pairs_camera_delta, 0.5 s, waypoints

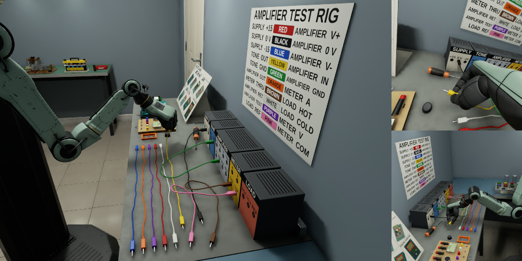R -125 -15 1146, 10 72 68, 97 8 -23, 0, tips 19 44 148, 22 69 150, 9 54 76, -14 52 67. Base. Camera 576, 1 -90 -44

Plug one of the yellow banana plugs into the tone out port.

position x=+30 y=-4 z=-45 rotation rx=+2.7 ry=+20.7 rz=+6.5 thumb thumb_x=+3 thumb_y=+17 thumb_z=-6 index index_x=+3 index_y=-17 index_z=-7 middle middle_x=+0 middle_y=-1 middle_z=+1 ring ring_x=+0 ring_y=-1 ring_z=+0 | base forward=+0 left=+0 turn_left=+0.0
